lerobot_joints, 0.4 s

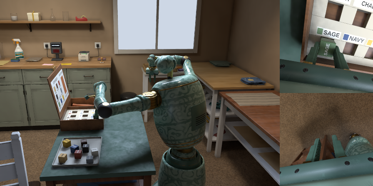R joints 144 44 -115 95 -111 111 -111, 584 -282 169, 9 -14 -99, -87 -50 -1, 30. L joints 106 84 -76 120 128 -123 129, 467 431 88, 11 13 -99, 78 -63 0, 35. Torso joints 144. Base. Camera -907 1364 834, 67 -67 -33, -70 -71 1
{"right_j1.pos": 143.9, "right_j2.pos": 43.8, "right_j3.pos": -114.7, "right_j4.pos": 94.8, "right_j5.pos": -111.4, "right_j6.pos": 111.3, "right_j7.pos": -110.8, "right_grip.pos": 27, "left_j1.pos": 106.2, "left_j2.pos": 83.8, "left_j3.pos": -76.4, "left_j4.pos": 119.8, "left_j5.pos": 127.8, "left_j6.pos": -122.8, "left_j7.pos": 128.5, "left_grip.pos": 32, "t1.pos": 144.0, "forward.pos": 0.0, "left.pos": 0.0, "turn_left.pos": 0.0}

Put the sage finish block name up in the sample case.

{"right_j1.pos": 143.9, "right_j2.pos": 43.8, "right_j3.pos": -114.7, "right_j4.pos": 94.8, "right_j5.pos": -111.4, "right_j6.pos": 111.3, "right_j7.pos": -110.8, "right_grip.pos": 27, "left_j1.pos": 104.8, "left_j2.pos": 84.2, "left_j3.pos": -76.8, "left_j4.pos": 120.3, "left_j5.pos": 125.5, "left_j6.pos": -120.4, "left_j7.pos": 127.4, "left_grip.pos": 24, "t1.pos": 144.0, "forward.pos": 0.0, "left.pos": 0.1, "turn_left.pos": 0.0}
